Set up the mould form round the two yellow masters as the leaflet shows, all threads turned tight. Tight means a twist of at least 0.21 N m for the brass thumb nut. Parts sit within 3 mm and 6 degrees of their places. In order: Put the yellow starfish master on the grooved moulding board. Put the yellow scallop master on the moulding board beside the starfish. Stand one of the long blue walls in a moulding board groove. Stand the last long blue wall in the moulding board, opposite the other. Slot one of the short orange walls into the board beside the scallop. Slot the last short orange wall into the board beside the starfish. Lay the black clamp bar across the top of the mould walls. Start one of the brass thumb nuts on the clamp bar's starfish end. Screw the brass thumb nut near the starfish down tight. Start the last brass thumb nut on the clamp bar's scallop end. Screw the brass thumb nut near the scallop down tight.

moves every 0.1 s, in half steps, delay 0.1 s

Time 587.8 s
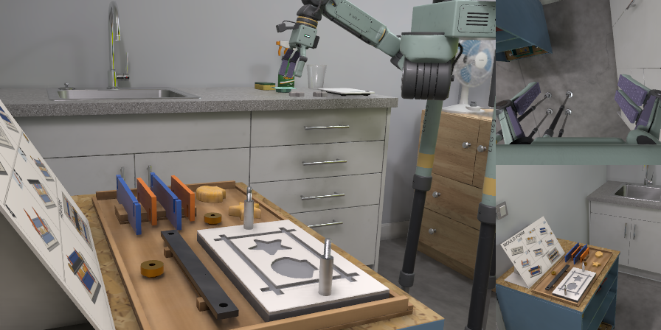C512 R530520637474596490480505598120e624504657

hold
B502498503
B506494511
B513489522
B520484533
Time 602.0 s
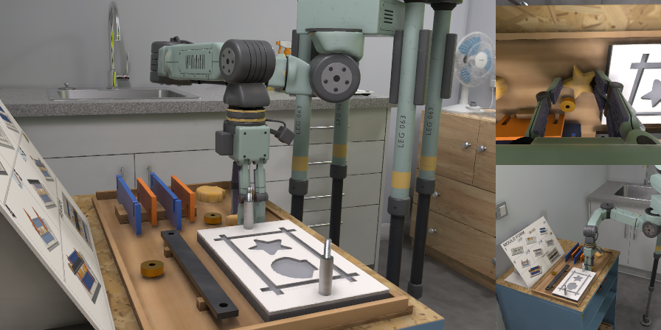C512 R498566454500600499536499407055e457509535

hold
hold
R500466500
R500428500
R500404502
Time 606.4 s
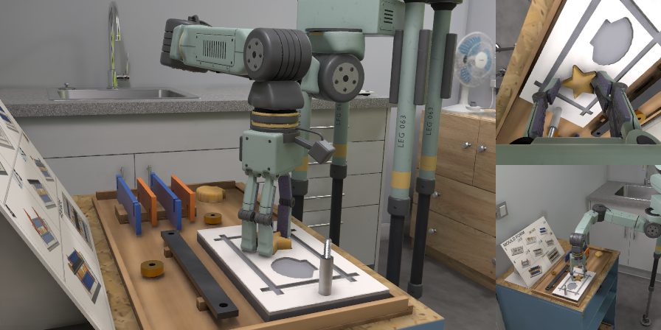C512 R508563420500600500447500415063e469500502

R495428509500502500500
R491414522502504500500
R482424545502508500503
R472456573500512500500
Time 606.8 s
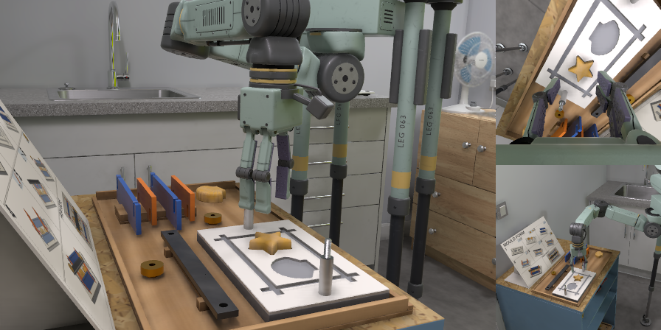C512 R507547423500600500445500417063e469493504

R465486592500514500500
R466500598502514498500
R464506598502514498500
R464508598502514500500
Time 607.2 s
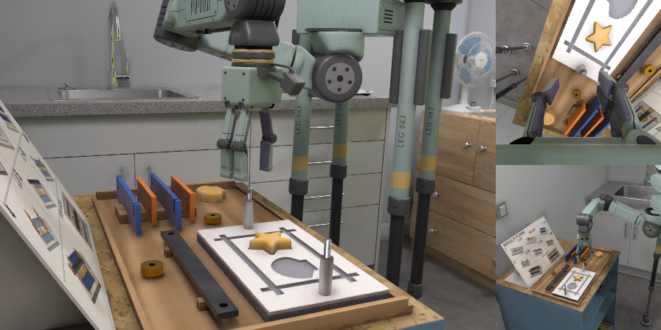C512 R499543443500600499437500423066e463489523

R464508598502514500500
R464508598502516500500
R464510600502516500500
R464508600502514500500
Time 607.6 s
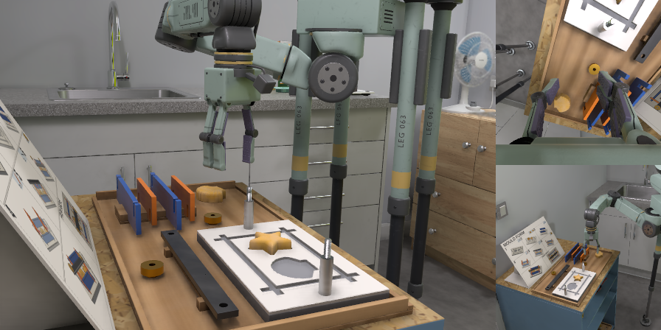C512 R491545464500600499428499430066e460489546

R464512598502514500500
R464516596502514498500
R470530581502512498500
R480546556502508500500
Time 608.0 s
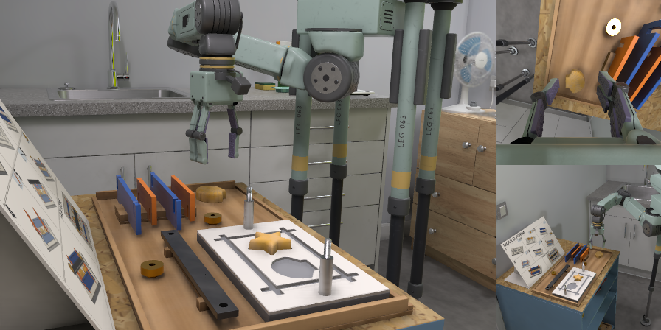C512 R484548486501600499421500438066e462493571

R490548528502506500500
R497536510
R500526502
R500520500
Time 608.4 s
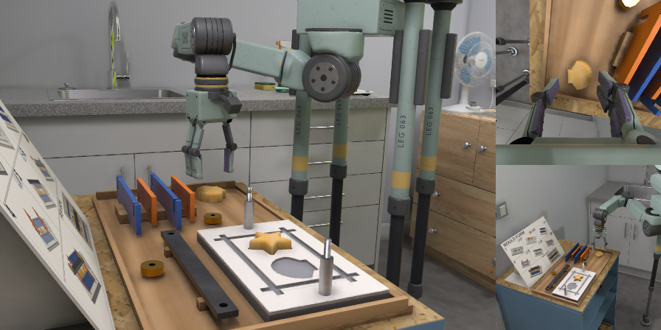C512 R482557491501600500419501441066e464498580

R500514500
R500506500
hold
hold
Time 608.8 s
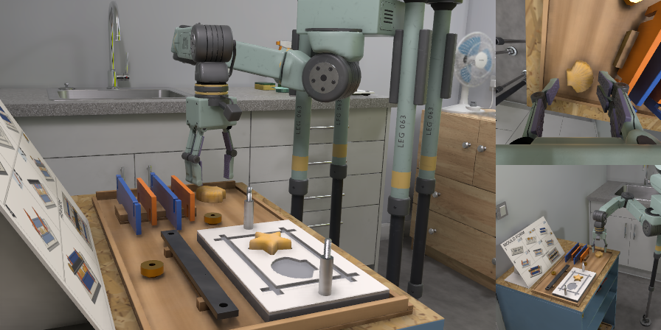C512 R482559491501600500419501441066e464499580

R498514498500498502500
R495526497
R495532497
R498530498
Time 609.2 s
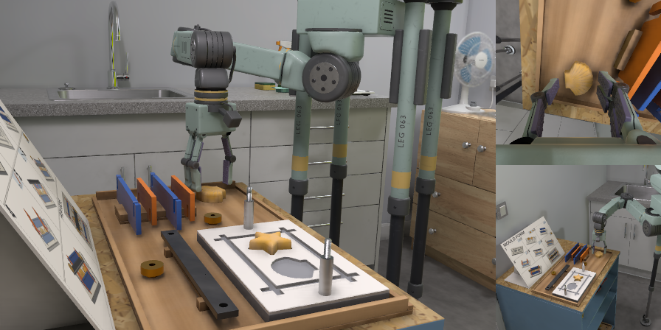C512 R481563491500600500420500440066e464500580

R500518500
hold
hold
R500498500500500500477
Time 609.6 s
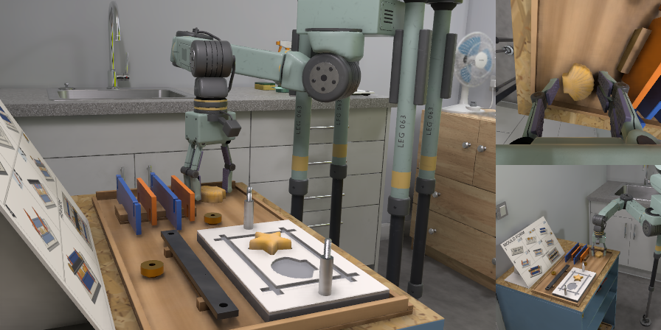C512 R481566491500600500420500440066e463502579

hold
hold
hold
hold
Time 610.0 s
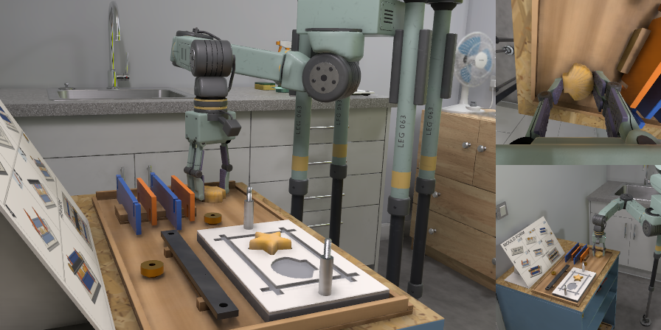C512 R481566491500600500420500440052e463502579

hold
hold
hold
R500468500e502490500
R501434496e502476502
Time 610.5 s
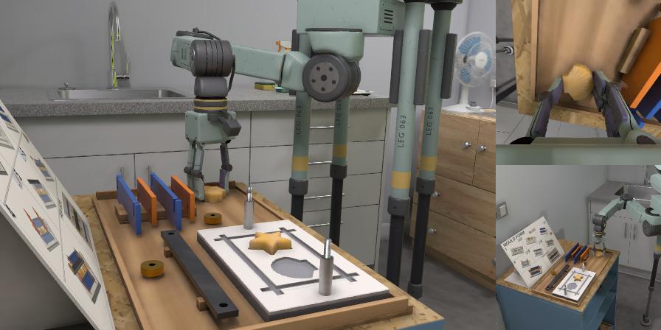C512 R481566491500600500420500440051e463502579

R508414483
R515414461500502500500
R525436434500506500500
R534464412500508500500
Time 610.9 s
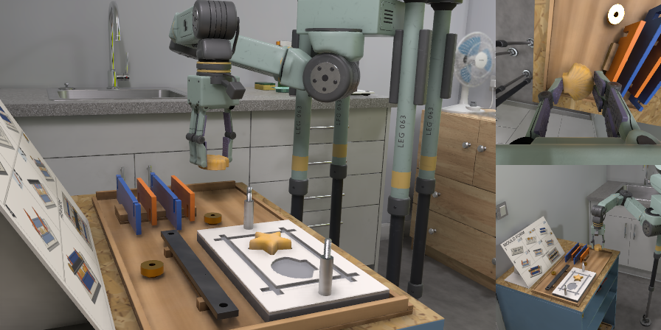C512 R483547485500600500419500442051e463494575

R536482402500508500500
R537490397500508500500
R539490395498508500500
R539490397498508500500
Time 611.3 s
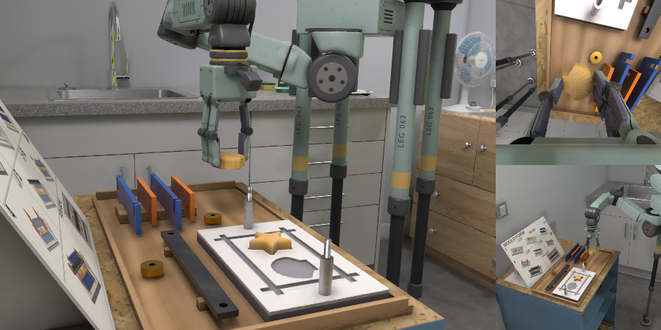C512 R492543463500600501415501447051e460487551

R537490397498508500500
R536492400498508500500
R537492397498508500500
R538490399498508502500
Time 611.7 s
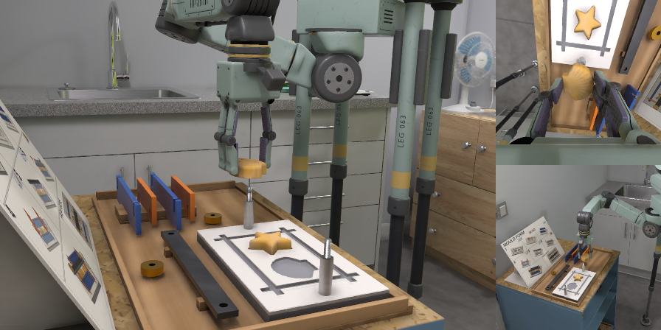C512 R500541441500600501412501452051e464484526

R537490397498508502500
R537492395498508500500
R536496398498510500500
R536502400498508500500
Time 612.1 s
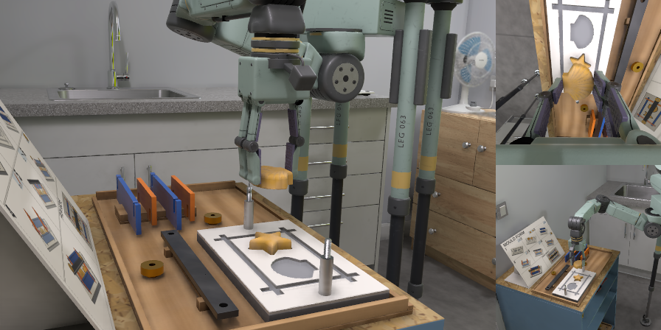C512 R508539418500600501409501457051e473484504

R530524419496506501500
R522548440496506501500
R509566466
R502572486
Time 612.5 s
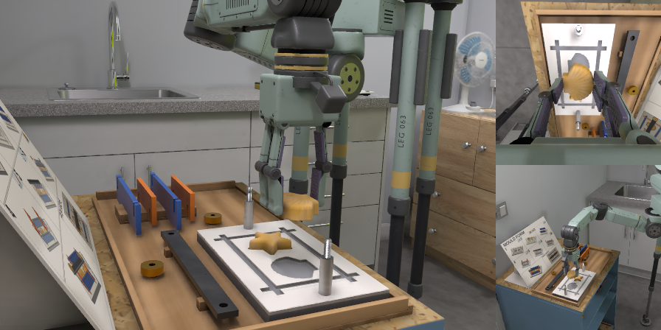C512 R515546402500600500408500462051e483488488

R497558496
R498540500500500500500
R498526502
R500518502
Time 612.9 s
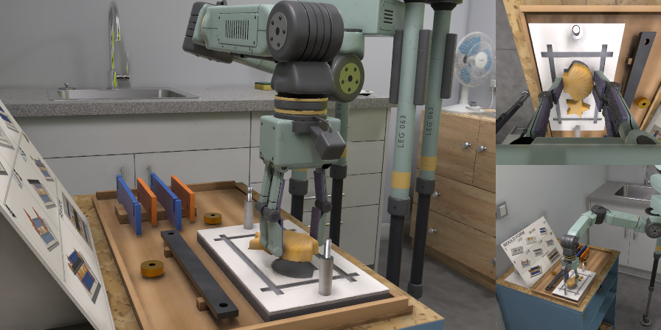C512 R514557401500600500407500462051e483494486

R498510500
hold
hold
hold
R500504502
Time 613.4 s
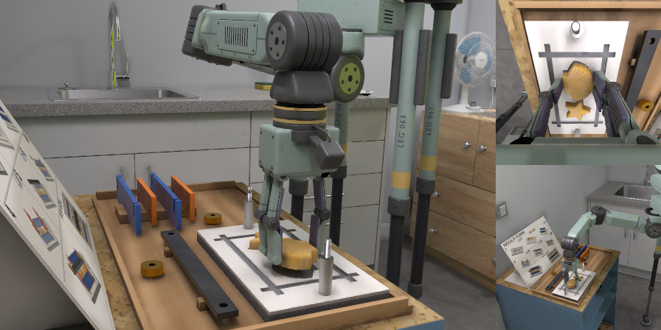C512 R514559401500600500407500462051e482495486

R502508502
R502512502
R500510500
R500512500
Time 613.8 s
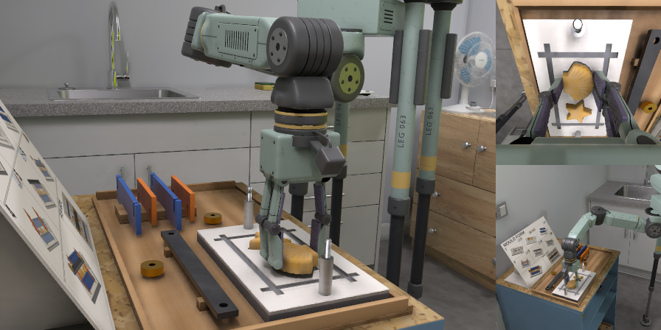C512 R515561401500600500407500462051e482496486

R500512500
hold
R500502500
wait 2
R500502500500500502511
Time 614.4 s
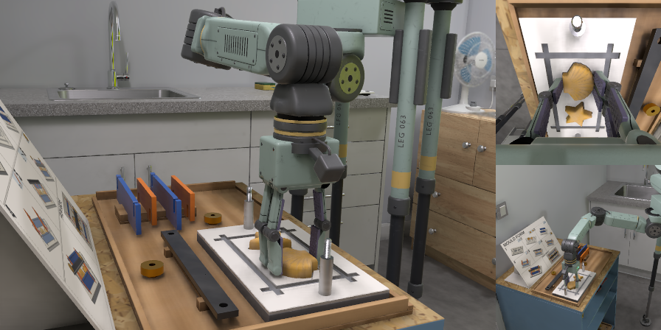C512 R515563401500600500407500462051e482497486

hold
R500502500500500500500
hold
hold
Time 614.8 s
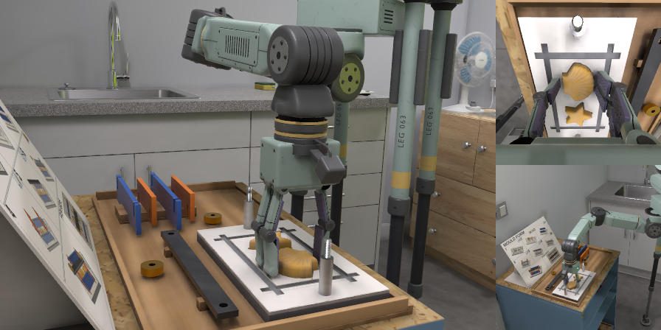C512 R515563401499600500407500462063e482497485

hold
R496484503
R489456510496500499500
R472444526489500496500
R448454546485500492500
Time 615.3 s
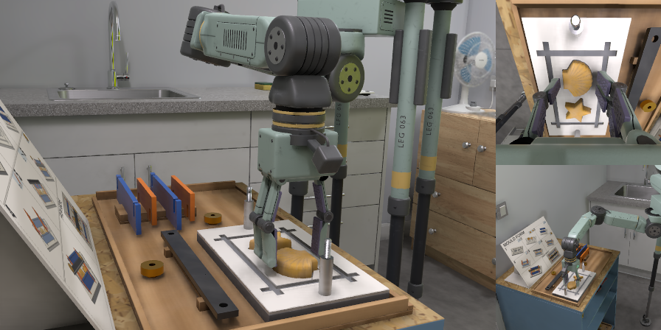C512 R513559402500600499407499462063e481494487

R432470561480500491460
R425482568476500489460
R423488570476500489460
R423490568476500489460
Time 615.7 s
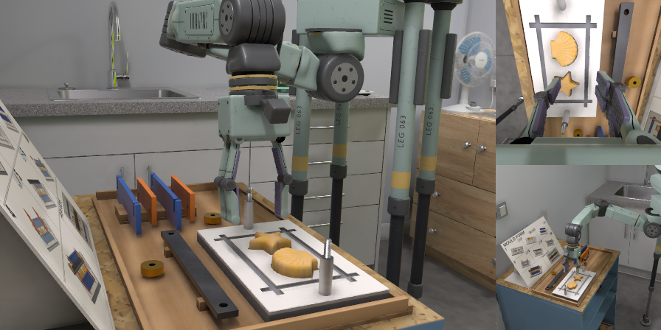C512 R500551414506598484407499462058e467492510

R427492565476500489466
R425492568476500489500
R425490568476500489500
R423490570476500489500
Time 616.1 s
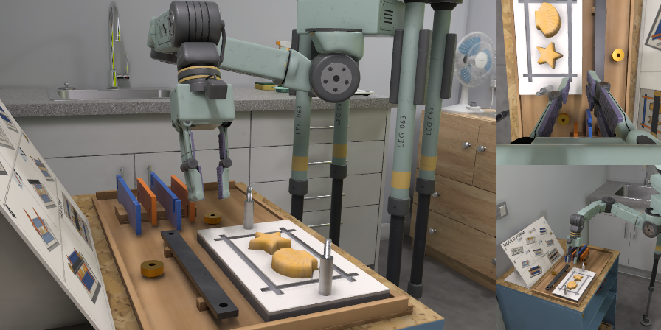C512 R484549429513593465407499462025e458499539

R423490570476500489500
R425490568476500489500
R425490566476500489500
R423490568476500489500
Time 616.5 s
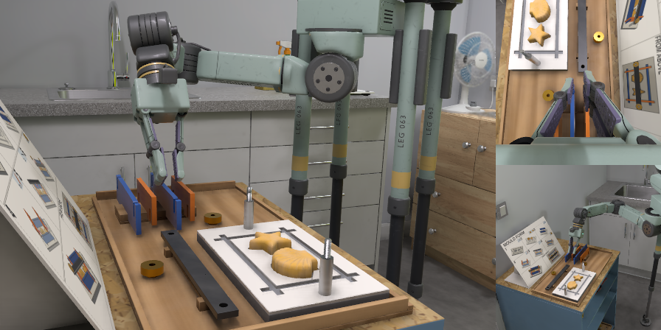C512 R467546445520583448407499463017e458512565

R427494565478498489500
R432500561480498491500
R450506544485500494500
R477514522492500497500
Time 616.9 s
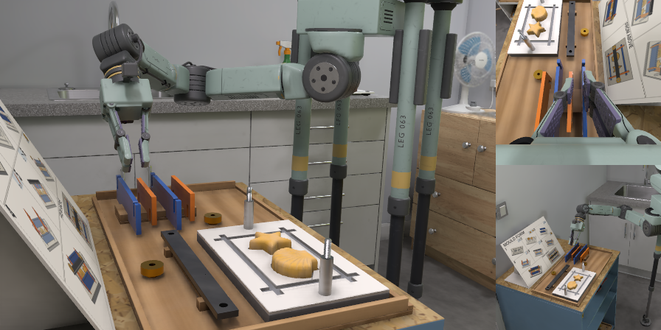C512 R450545459527571435407500462017e464526581

R493520505498500498500
R500520500
R500514500
hold
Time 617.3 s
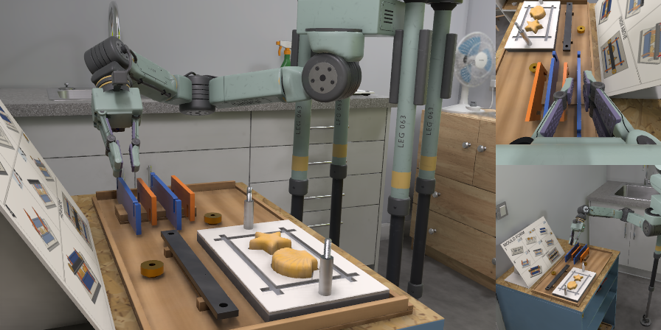C512 R447548462528568432407500462017e466531584

R500502500
hold
hold
R500518498
R498536498
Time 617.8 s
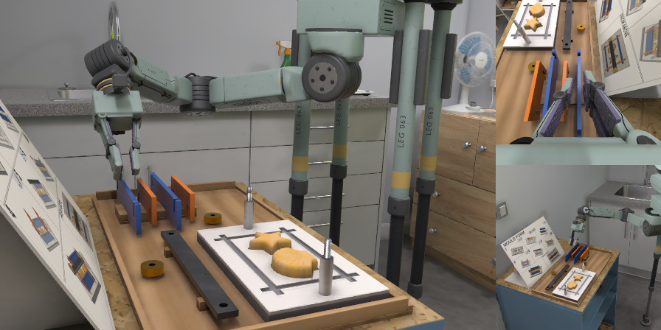C512 R447549462528568432407500462017e466531584

R498542498
R500540500
R500524500
hold
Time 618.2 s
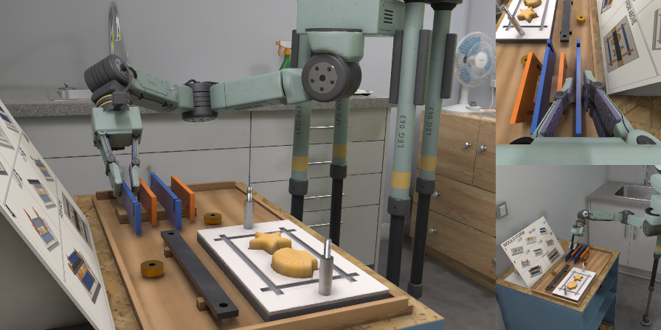C512 R447558462528568432407500462017e467536584

hold
R500500500500500500483
hold
hold
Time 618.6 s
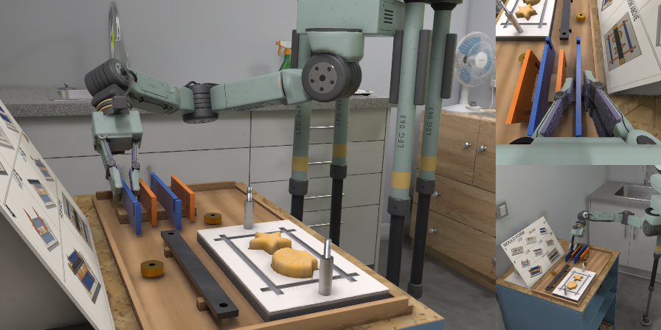C512 R447559462528568432407500462016e467536584

hold
hold
hold
hold
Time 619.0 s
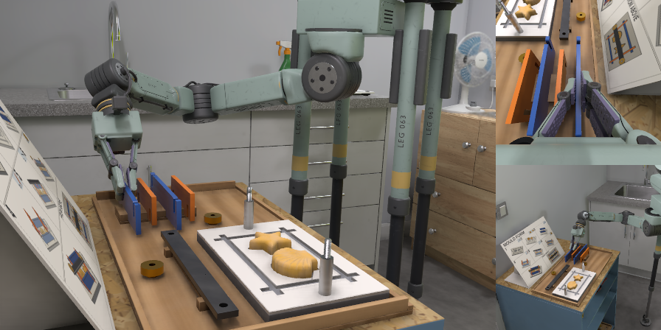C512 R447559462528568432407500462008e467536584

hold
R502466500
R504434497
R516416484502500500500
R530418467502500498500
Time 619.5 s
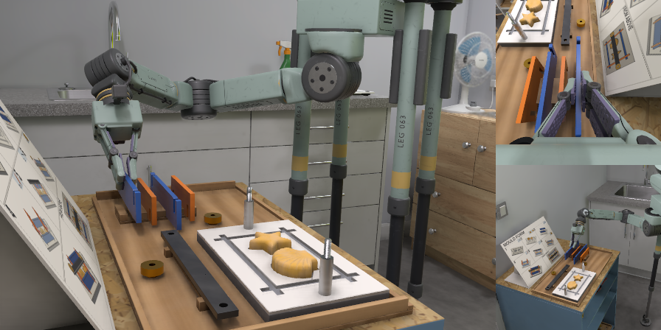C512 R447552462528568432407500462008e466532583

R551450446
R566484430499500496500
R575502420
R573508421499500496500
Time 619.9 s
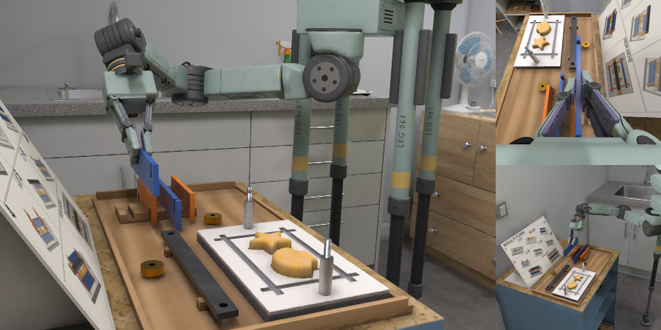C512 R458540450529569433407502462008e461524575

R573508421499500496500
R572508423501502496500
R575508422
R574510422499500496500
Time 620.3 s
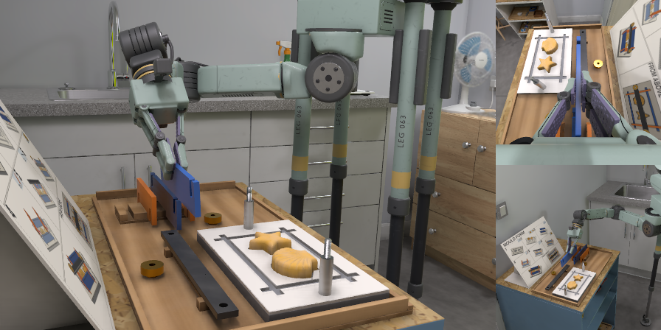C512 R474542433531568434407505462008e458521561

R575510420499500496500
R572514423499500496500e498498419
R563524434
R549534448500500498500
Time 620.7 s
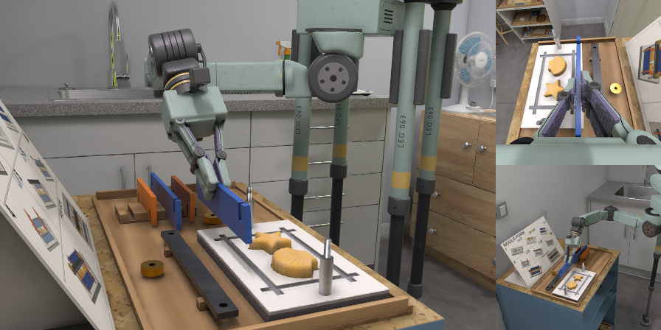C512 R491545416533568434408508462008e456518544

R528534468
R508530489
R500526500
R498518502
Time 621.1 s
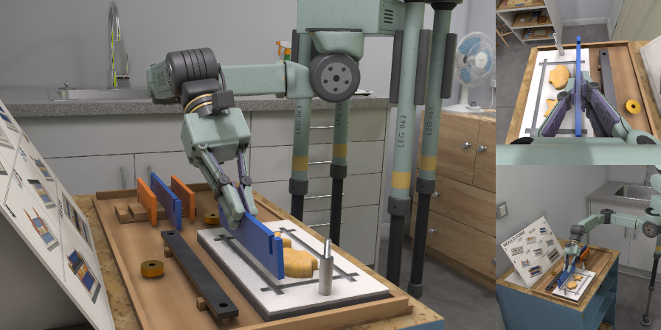C512 R498552408533568435408509462008e457520536

R500510500
hold
hold
hold
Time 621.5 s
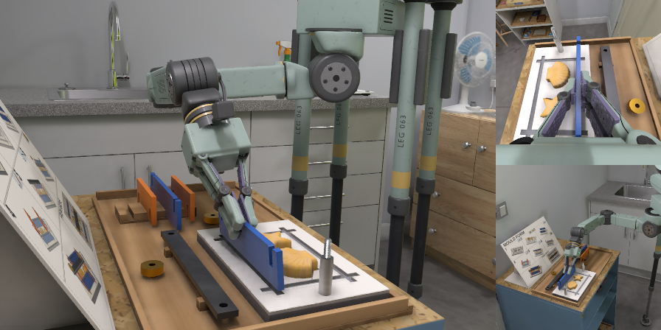C512 R498554408533568434408509462008e457522536

R500504502500500502500
R501510504
R500508502500500502500
R498504500
R498502498
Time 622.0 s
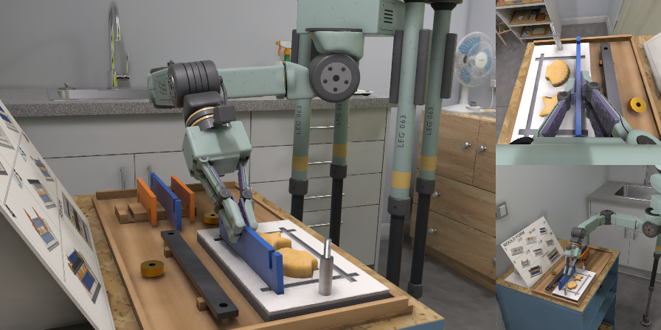C512 R498556409533568434408508462008e457522536

R496502499
R500500498499500504500
R500500500497502508500
R502502502496502511500
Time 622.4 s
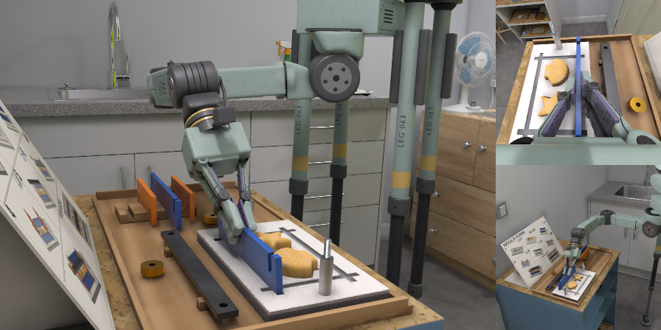C512 R498556408532569435408507462008e457522536

R505504503496500511500
R505504503497500508500
hold
hold
